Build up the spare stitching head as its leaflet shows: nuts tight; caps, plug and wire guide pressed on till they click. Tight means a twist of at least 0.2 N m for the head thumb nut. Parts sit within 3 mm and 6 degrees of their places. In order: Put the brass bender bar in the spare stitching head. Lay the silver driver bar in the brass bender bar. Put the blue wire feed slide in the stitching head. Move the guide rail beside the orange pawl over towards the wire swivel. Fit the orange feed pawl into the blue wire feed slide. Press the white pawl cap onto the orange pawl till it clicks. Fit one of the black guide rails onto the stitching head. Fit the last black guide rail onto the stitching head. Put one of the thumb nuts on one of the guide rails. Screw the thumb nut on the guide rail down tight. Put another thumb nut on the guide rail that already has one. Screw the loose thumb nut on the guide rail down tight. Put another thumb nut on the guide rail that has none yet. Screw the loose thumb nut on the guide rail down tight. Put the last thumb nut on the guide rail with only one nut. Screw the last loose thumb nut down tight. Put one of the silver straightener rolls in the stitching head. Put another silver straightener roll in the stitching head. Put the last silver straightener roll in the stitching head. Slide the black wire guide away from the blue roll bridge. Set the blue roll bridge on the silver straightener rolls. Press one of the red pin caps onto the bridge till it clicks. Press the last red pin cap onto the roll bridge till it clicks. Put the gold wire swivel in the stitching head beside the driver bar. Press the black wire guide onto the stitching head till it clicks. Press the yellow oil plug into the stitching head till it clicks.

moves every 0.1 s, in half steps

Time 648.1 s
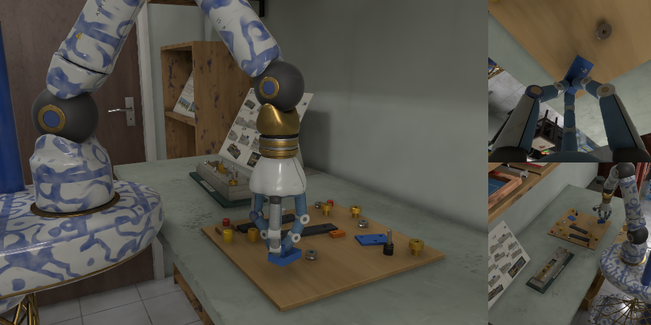C514 R515565400499600499577500436008t500491646i513506647m489506646e464443427

R480478607500478503500t500509495i483493490m515493492
R480480607500478503500i483494490
R480480607500476503500
R478480605500474503500
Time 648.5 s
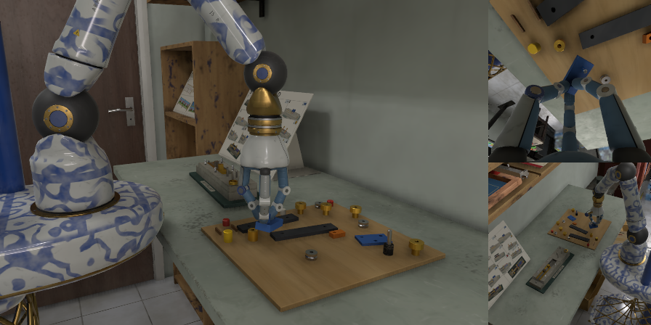C514 R510561423498600498587500450007t500492645i512506646m489506646e456439435

R480478604500472503500
R480478607501472504500
R480478607501472504500
R481480606498472504500
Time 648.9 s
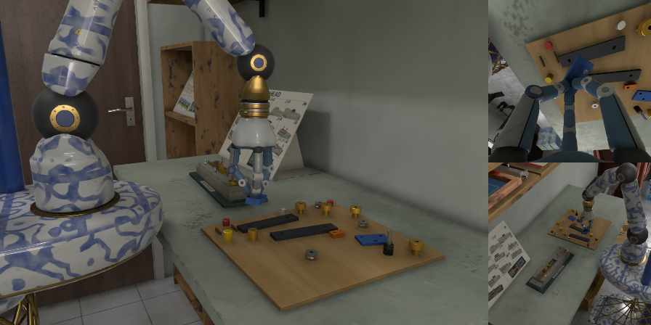C514 R506557446496600496595502469007t500492645i512506646m489506646e450437440

R480480607498472504500
R480478607501470504500
R480478607501470504500
R481478606501472504500i482495490m515494491
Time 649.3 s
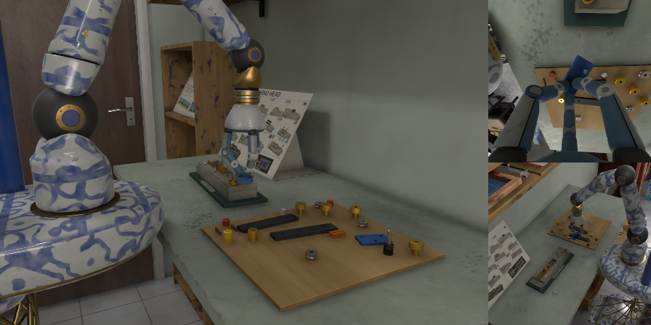C514 R501552469495600493599505490007t500492645i512506646m489506646e447437446

R481480606501472504500
R481480606501472504500
R481478606501474504500
R480478607501476504500
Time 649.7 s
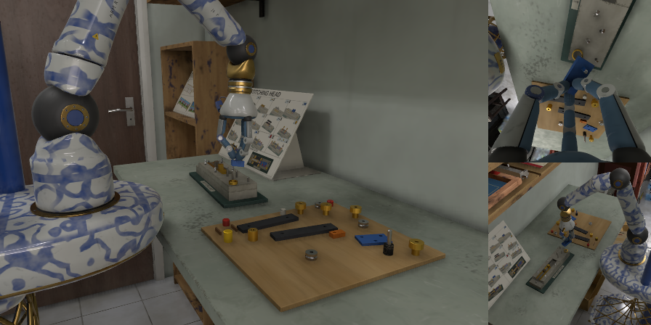C514 R497548492493599492599508511007t500492645i512506646m489506646e449439454

R480480607501476504500
R480486607502478503500
R482498603502480503500
R485522583502482503500
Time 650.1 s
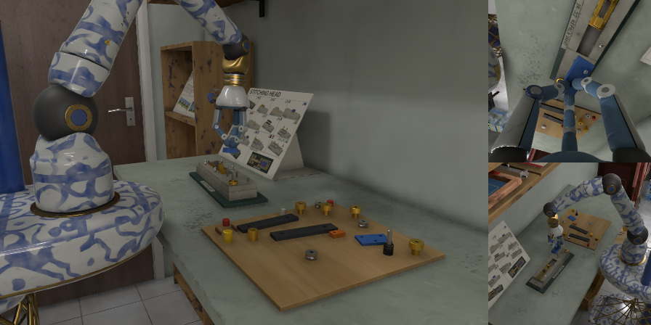C514 R493546514492599490596511527007t500492645i512506646m489506646e452444464

R488546558501486502500
R496548528501490502500t500507496i482495490m516495491e511524534
R500538507
R500524500
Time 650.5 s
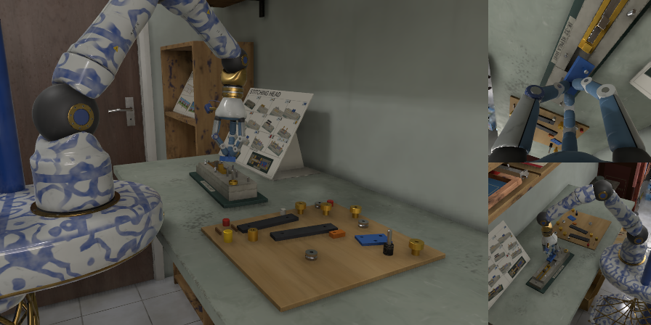C514 R491555523491599489593512534007t500492645i512506646m489506646e455450472

R500514497
R502506499
hold
hold
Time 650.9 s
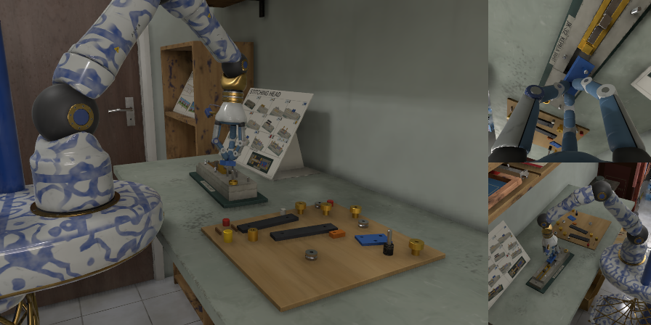C514 R491557522491599490593512534007t500492645i512507646m489506646e456451473

hold
R496504498503496500500
R493508498504494499500
R492510499506496501500t500506497m516495492
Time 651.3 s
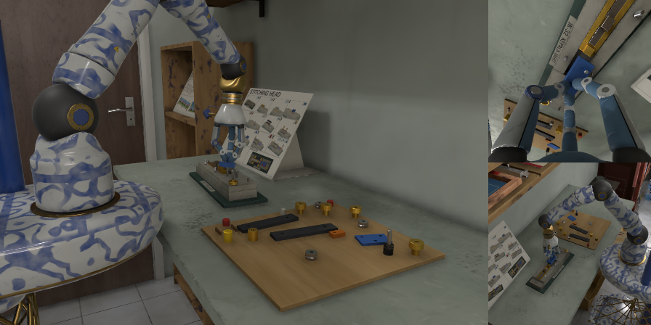C514 R491559522491599492592511537007t500492645i512507646m489506646e455450472

R492512499506496501500
R496512501
R497510500
R501506502i481495489
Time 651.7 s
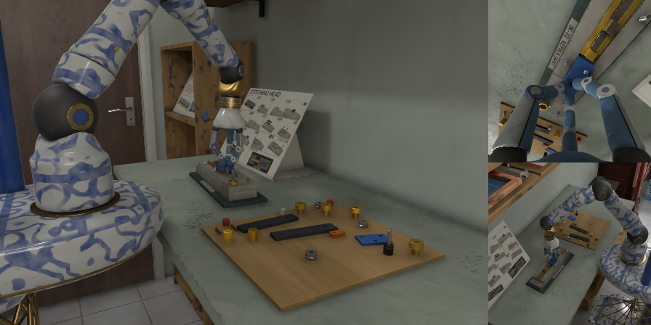C514 R490561522491599493592511538007t500492645i512507646m488506646e456451472

R503502500
R504500502
hold
R500500503500500497500
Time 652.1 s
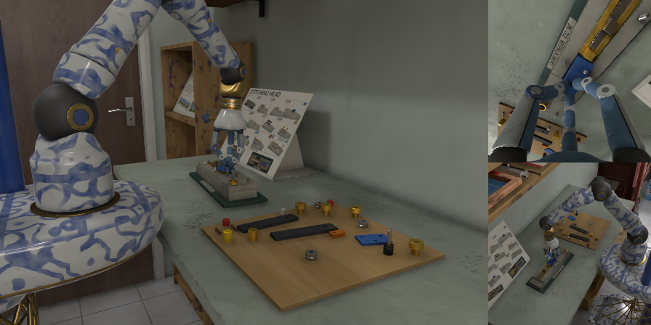C514 R490562523491599493592511538007t500492645i512507646m488506646e456451473

R497502502504498495500m517495491
R494504502502498493500
R494506502505500494500t500505497
R493512498511500492500
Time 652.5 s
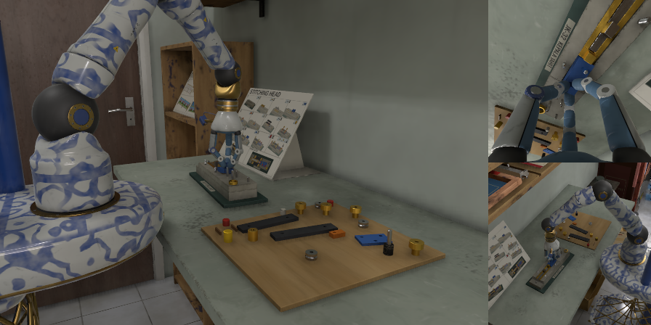C514 R489563523496600496592505539007t500492645i512507646m488506646e455450472

R495516494517498493500
R498516491523498498500
R500516490526500501500t500505498
R500508493517500500500m517496491
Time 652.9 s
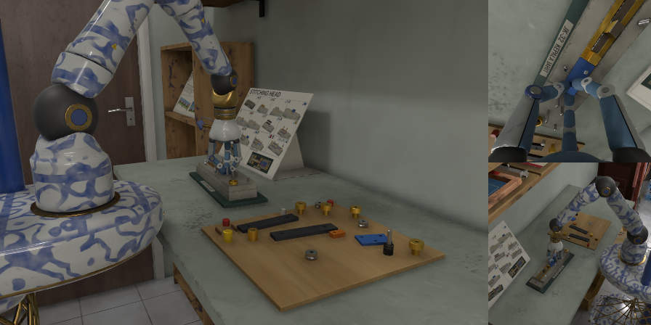C514 R489567522498599512592497539007t500492646i512506646m489506645e455447467

hold
R500500500
Rm517496492
Rt500504498i486495492m512496494
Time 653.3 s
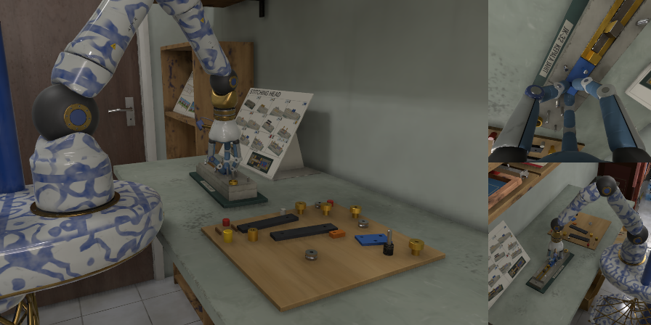C514 R489567522499599513592496540007t500492646i512506646m489506645e455447466

Rt500501499i495499497m504499498
Rt500499500i500501500m499500500
Rt500499500i501501500m499501500
Rt500498500i501501500m498501500
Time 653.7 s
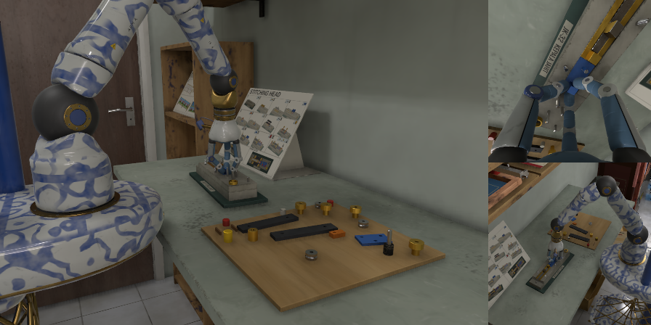C514 R489567522498599513592496540011t500490646i515507647m487507645e456447466

Rt500497500i501501499m498502500
Rt500492500i503503499m495503500
Rt500490501i504503500m494504501
Rt500490501i503502500
Rt500492501i500500501
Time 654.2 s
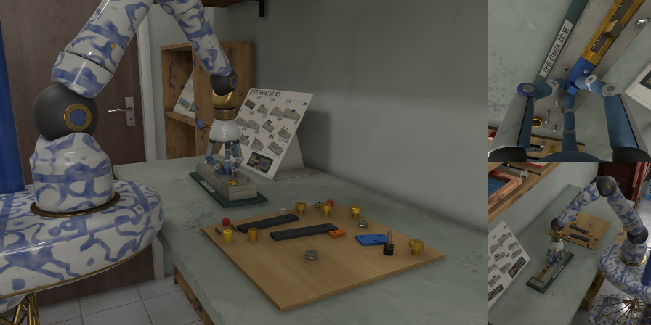C514 R489567522498599513592496540022t500482646i518510646m483509645e456447466

R500502500t500496501m499501501
Rt500502500i496498499m502499500
Rt500508498i491495495m508496497
Rt500513495i486492492m513493493
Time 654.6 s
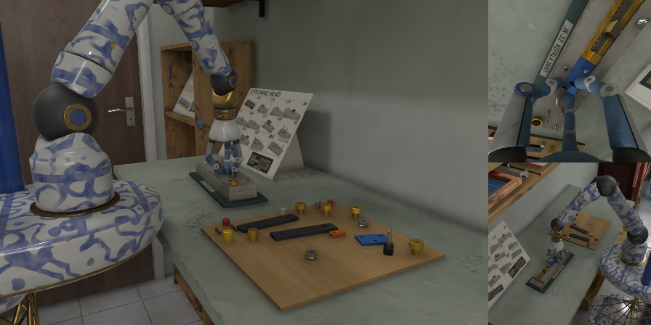C514 R489567522498599513592496540019t500482646i515508646m484509645e456447466

Rm512493494
R499500498t500495503i505503503m496503503
Rt500490504i506505503m495504504
R499492498t500490505i506505504m494505504
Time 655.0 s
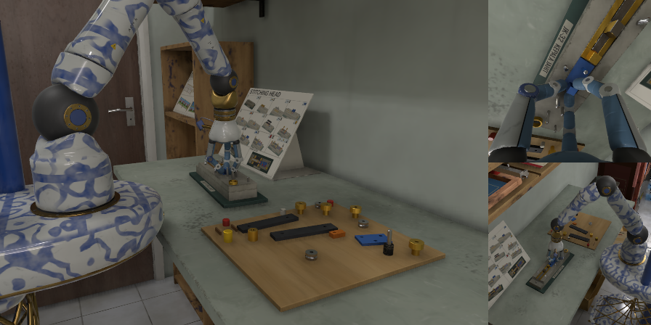C514 R489567522499599513592496540016t500485645i515508646m486507645e456447466

R500480500t500494502i503503501
R500472500t500499500i500501500
R500470500i499499499m501500499
R500480500m502499499
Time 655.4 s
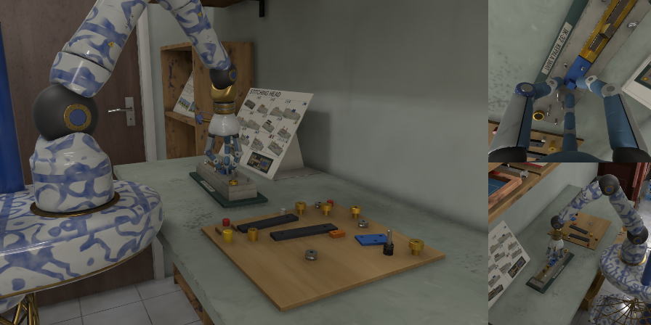C514 R489562522498599513592496540025t500480647i517510647m482511648e454445464

R503490500t500501500
hold
hold
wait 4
R500502500
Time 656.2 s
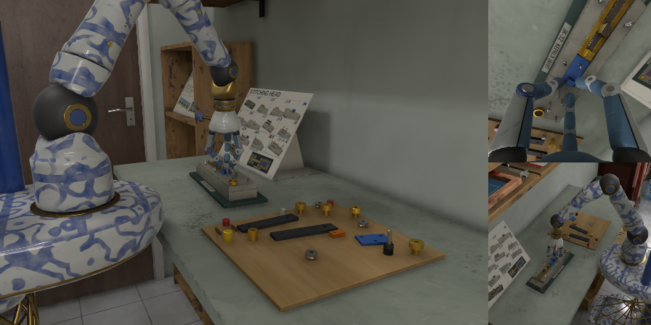C514 R489561522498599513592496540022t500481647i517510647m483510647e453444463

hold
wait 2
Rt500497501i502501501m497501501
Rt500483505i515509505m484509505
Rt500462506i531518505m467519505
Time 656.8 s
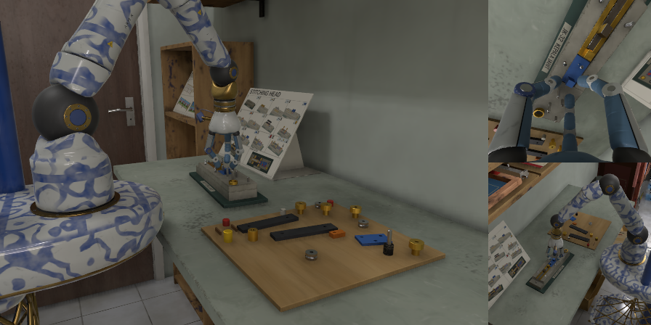C514 R489561522498599513592496540040t500472650i524514650m476514650e453445464

Rt500453502i545526501m459524502
Rt500456496i538522497m465520497
Rt500471494i527516494m473516494
Ri514508495
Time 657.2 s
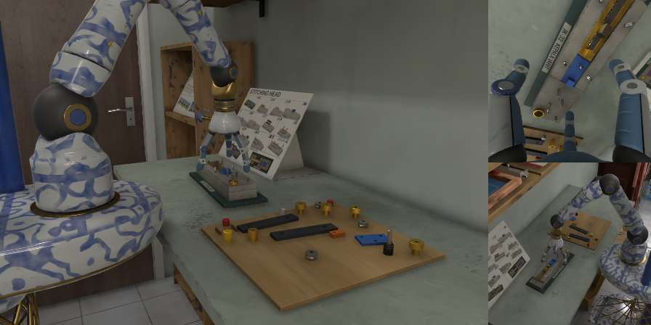C514 R489561522498599513592496540138t500422648i566538648m435538649e453445463

Rt500495498m491505497
Rt500497499i503502499
hold
Rt500499500
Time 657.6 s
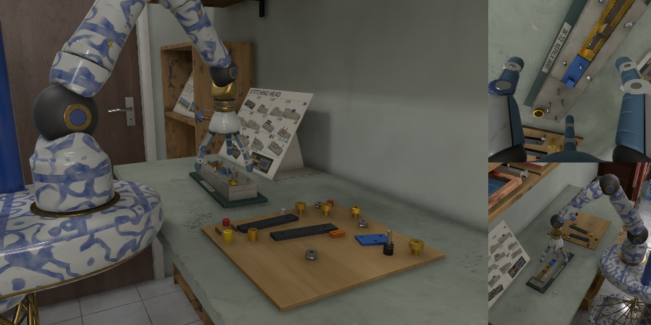C514 R489561522498599513592496540142t500417647i571541646m429541647e453445463

R500492500t500511500i494497500m505497500
R499478498t500513500i489494500m510494500
R507474485500496500500t500511500i490494500m510494500
R518480464499488498500t500507499i491494499m509495499
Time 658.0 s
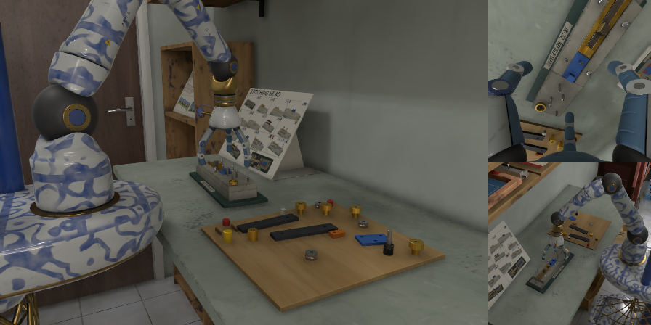C514 R490557520498599513591496542124t500430647i561535647m439535647e452443461

R531492445499480498500t500506500i490494500m509495500
R537502433498472497500t500505500i490494500m509495500
R539510429498466497500t500506500i489494500m510494500
R538514427498464497500t500506500i490494500m510494500
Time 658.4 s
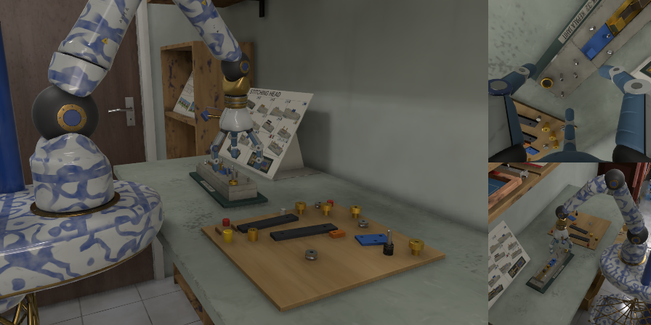C514 R498558506498599512579494560102t500437647i549528647m450529647e455442455

R538516427496462495500t500507500i490494500m510494500
R539514429496458495500t500508500i489494499m510494500
R539514429496456495500t500508500i489494495m510494497
R541514428496454495500t500509500i490494491m510494492
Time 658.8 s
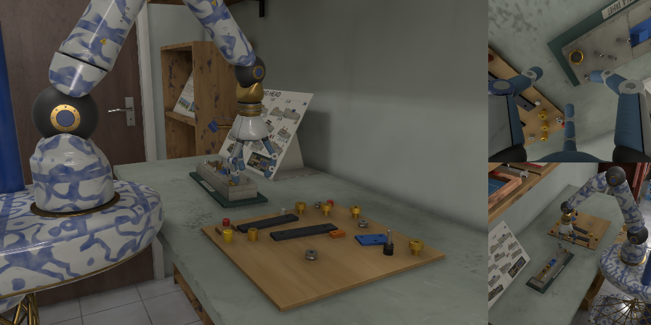C514 R506561490498599510557493582076t500447647i536521644m462522645e459442448

R539514429498454497500t500509500i489494488m510494489
R538516427498454497500t500510498i496498494m509495489
R538516427496454495500t500511492i497498494m504498494
R539514429496454495500t500512488i499499497m503499496
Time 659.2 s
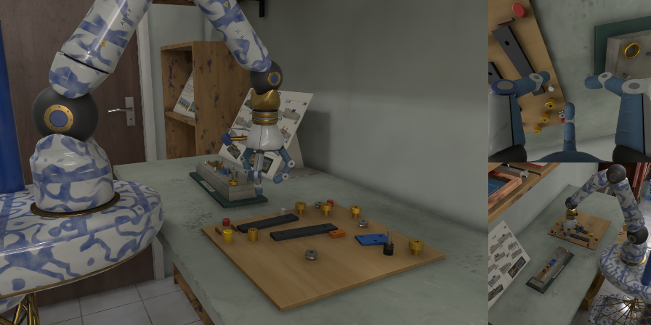C514 R515564475498600508525493596054t500460642i528516634m472516634e465444441

R539514429496454498500t500511490i500500499m500500499
R539514429496456498500t500509498i493496496m507496496
R539514429498458497500t500497503i499500500m500500499
R538516427498460497500t500499499
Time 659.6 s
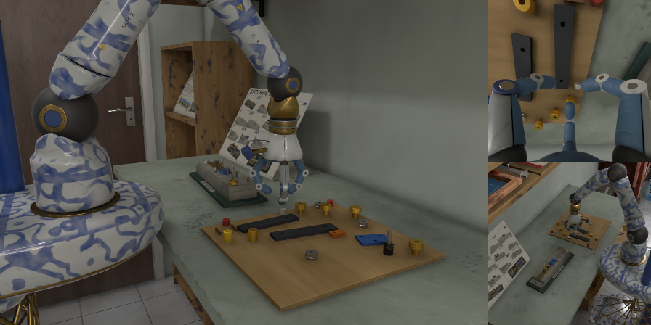C514 R523568459497600506493494600044t500467638i525514632m475515631e470447433

R538516430499464498500t500502496i499499499m501499499
R536516434499470498500t500502496i502501500m498501501
R531516445499476498500t500501498
R524516458499482498500t500500498
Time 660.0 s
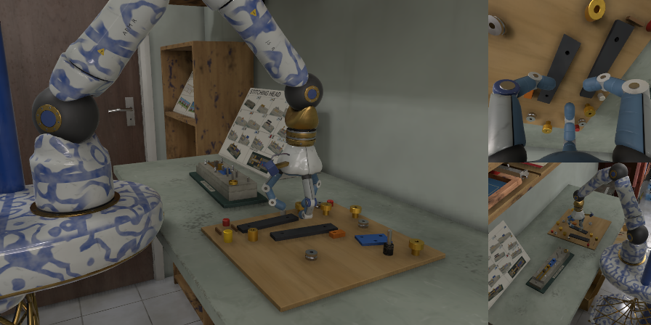C514 R530571446496600505472494596046t500468634i527515632m473515632e476451425

R514516472499490498500t500500499
R507516485499496498500
R504512495499498498500
R502510499
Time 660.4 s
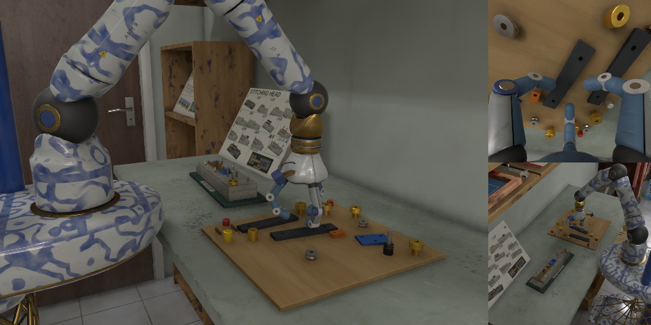C514 R532574443497600505468495595047t500469633i527516632m473516633e478453423

hold
hold
hold
R501508502
R504518502
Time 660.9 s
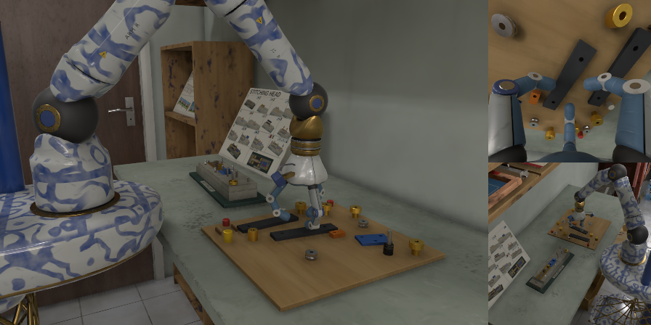C514 R532576443497600504469495595047t500469633i527516632m473516633e479454424

R504524502
R501524502
R498520501
R500514500
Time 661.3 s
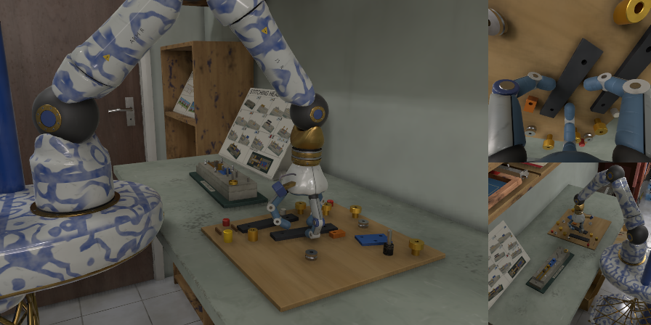C514 R532581443497600504469495595047t500469633i527516632m473516633e481457424

R500510500
R500508500
hold
hold
Rt500503501i496498500m504498500
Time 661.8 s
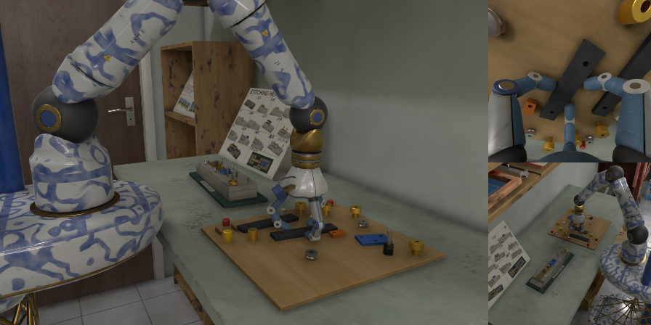C514 R532582443498600504469495595046t500469631i527516632m473516632e482457424

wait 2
Rt500505501i499499500m504497500
Rt500500501i501500500
Rm504497500
Rm504497500
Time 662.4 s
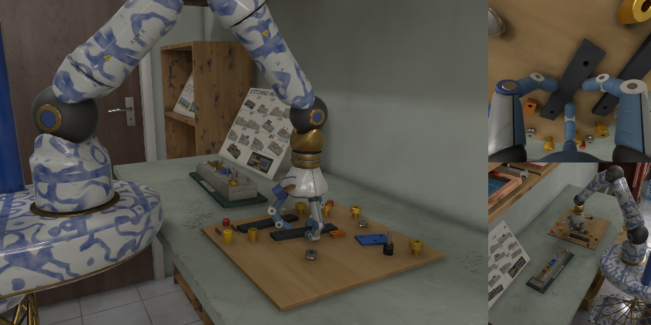C514 R532582443498600504469496595039t500471632i525515632m478513632e482457424

Rm504497500
Rm504497500
Rm504497500
Rm504497500
Rm504497500
Rm504496500
Rm504496500
Rm504496500
Rm504496500
Rt500502500i498499499m502498498
Rt500506499i494496497m506495496
Rt500509497i489494495m510492493
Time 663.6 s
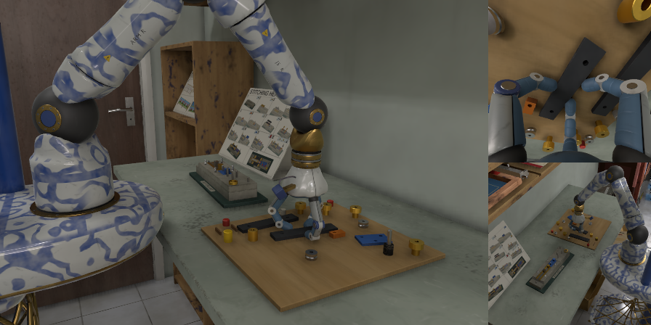C514 R532582443498600504469495595035t500471632i524514631m482512632e482457424

Rt500510497i489494495m511491493
Ri492494496m510490493
Rt500510497i496494498
Ri498494498m506489494
Ri499494498m505489494
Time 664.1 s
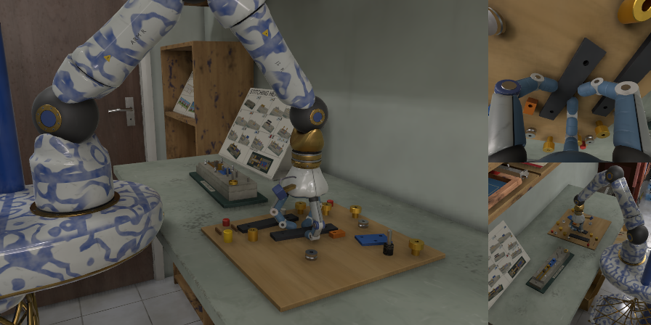C514 R532582443498600504469496595028t500472632i516513630m488512631e482457424

hold
R498500501t500510496i499493498m504488494
R498494501
R497478500
R495458496i496495497m506491494
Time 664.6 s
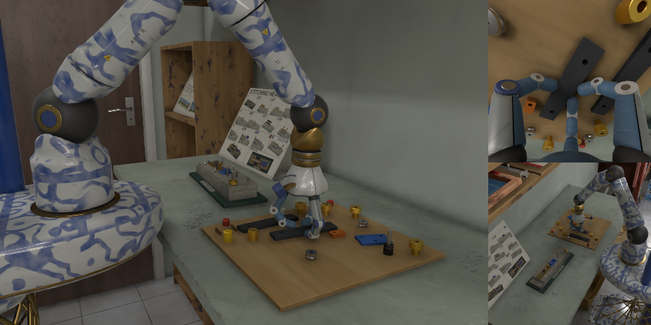C514 R532580443497600504469495595028t500472632i517512630m488512631e481456424

R484448485
R465448463500502497500
R447464445
R434490434502500499500
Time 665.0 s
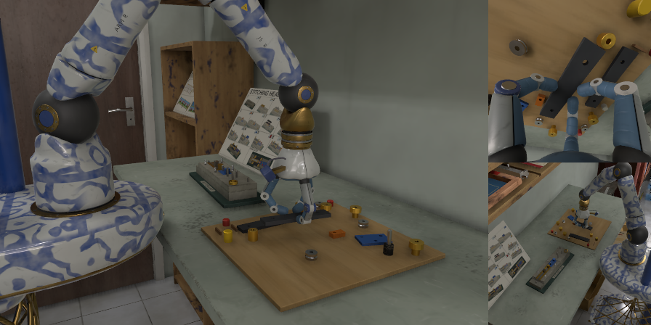C514 R526570436499600505469495595026t500472633i515512630m489512631e471448421

R440518440502498499500
R455538456
R475542476
R490534490
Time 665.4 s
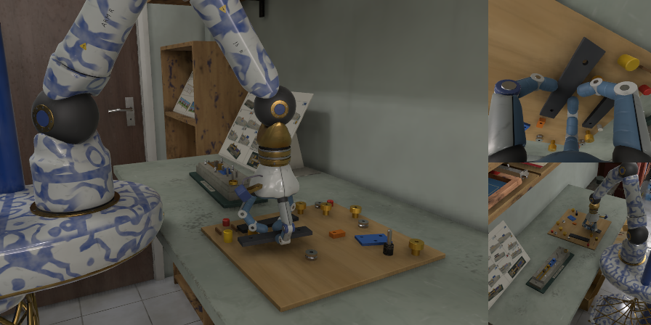C514 R516577427500600506469495595026t500472633i515512630m490512631e468447416

R498524497
R500514500
R501508502t500505498i499497499m502495498
Rt500500499i499500500m501500500
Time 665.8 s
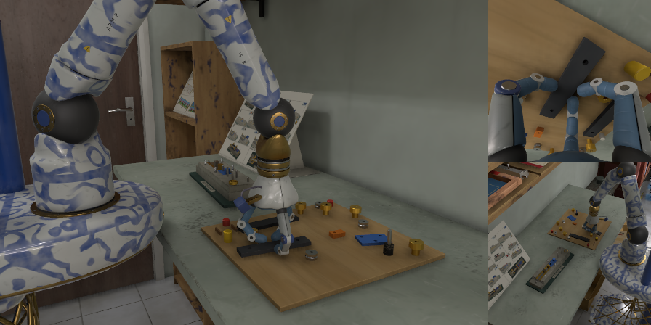C514 R516581427500600505469495595026t500472633i515512630m490512631e471449415

Rt500499501i501501500m499501500
Rt500498503i502501500m498501500
Ri503501500m497501500
Rt500498504i503501500m497501500
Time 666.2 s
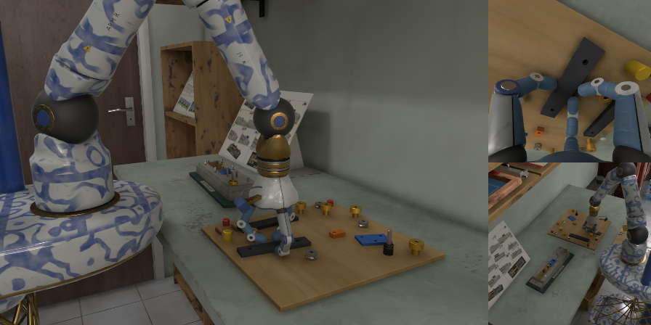C514 R516581427500600505469495595030t500470635i517513630m488513631e471449415

Rt500497504i502501500
Rt500496504
Rt500497502
Rt500495501
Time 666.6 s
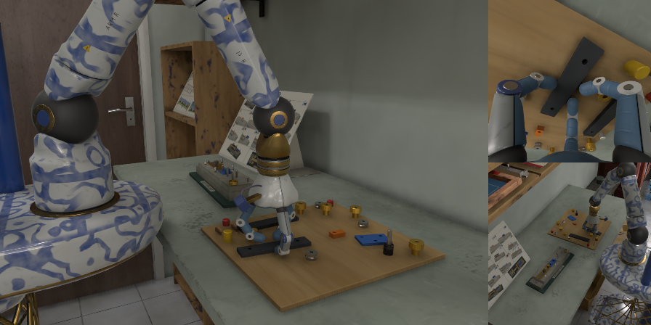C514 R516580427500600505469495595032t500470636i519514630m486514631e471449416

Rt500498498
Rt500496500
Rt500498499
Rt500497500
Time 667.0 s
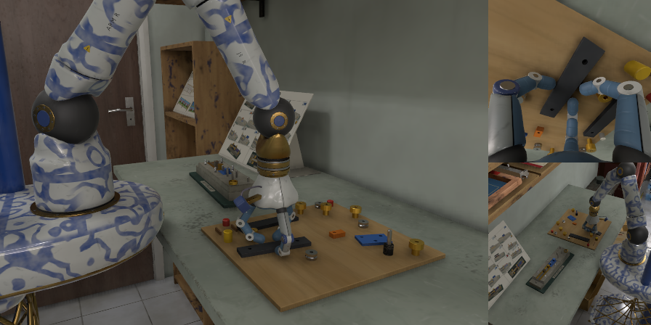C514 R516581427500600505469495595034t500468634i519514630m486514631e471449416

Rt500496500
Rt500498500
Rt500497501
hold
hold
Rt500499500
Rt500499501
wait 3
Rt500500499
Rt500499501
Rt500500499
hold
Rt500499501
Rt500503501i503501500m497501500
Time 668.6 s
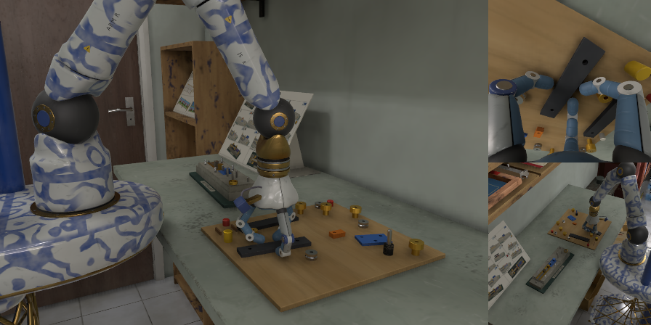C514 R516581427500600505469495595036t500466634i519514630m486514631e471449416

Rt500501503i505502501m494501501
Rt500502502
hold
Rt500500501
Rt500500499
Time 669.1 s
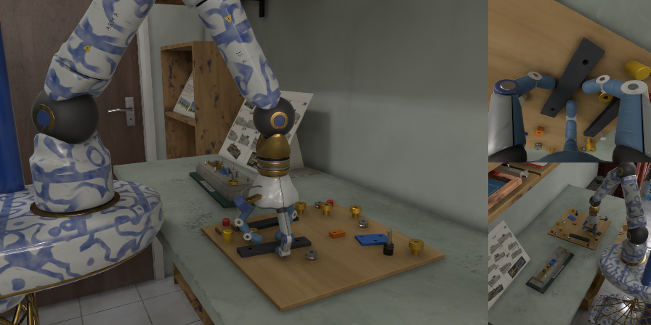C514 R516580426500600505469495595041t500468635i523516631m481515632e471449416

hold
Rt500501498
Rt500499499
Rt500499500
R500494500t500499501i502500501m494502501
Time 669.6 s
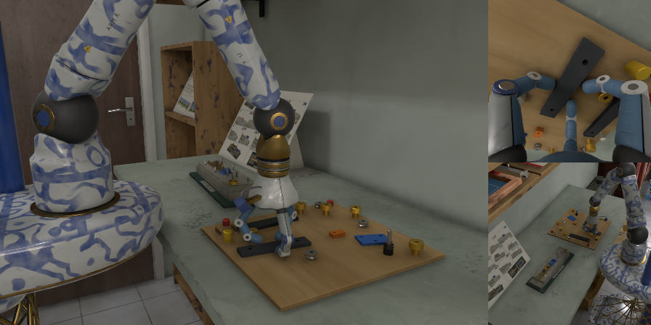C514 R516581427500600505469495595041t500467633i523516631m481515632e471449416

R499482498m493501501
R499470498t500501499i503499502
R500462500t500502498
R500462500
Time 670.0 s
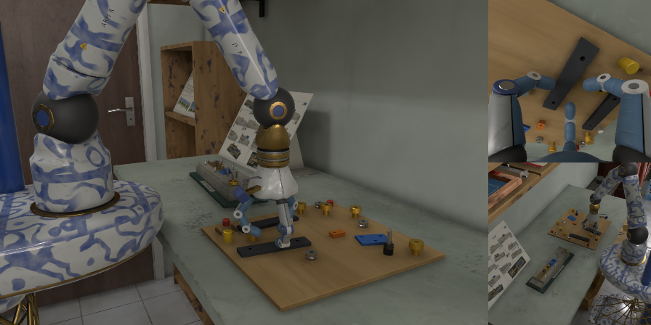C514 R516575426500600505469495595046t500468633i526515632m474516632e467446416

R500470500m499500500
R500482500
hold
hold
